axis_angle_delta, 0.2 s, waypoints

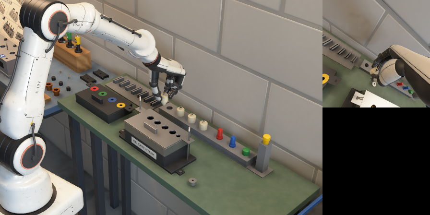R 696 -39 122, 1 0 -100, 98 -22 1, 21, tips 21 46 176, 34 88 178, 9 88 177, -14 61 79, -31 59 72. Base. Camera -577 -896 1059, 69 47 -54, 57 -82 2

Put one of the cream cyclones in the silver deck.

position: -4.7 -0.9 1.7; rotation: 0.13 0.99 0.00 0.7; gripper: 0.6; thumb: 0.1 1.4 -0.4; index: -0.1 -0.7 -0.2; middle: 0.0 -0.7 -0.3; ring: 0.0 0.0 -0.1; little: 0.1 0.0 0.1
base: 0.0 0.0 0.0
